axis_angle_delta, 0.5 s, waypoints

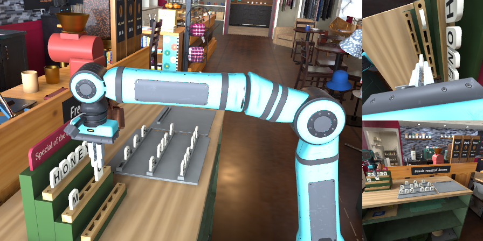R 618 351 174, 3 -7 -100, 91 41 0, 7. Base. Camera -20 912 624, 52 -77 -36, -82 -57 5

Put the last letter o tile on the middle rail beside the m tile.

position: -0.1 6.1 -2.1; rotation: 0.95 0.29 0.09 0.3; gripper: 0.0
base: 0.0 0.0 0.0
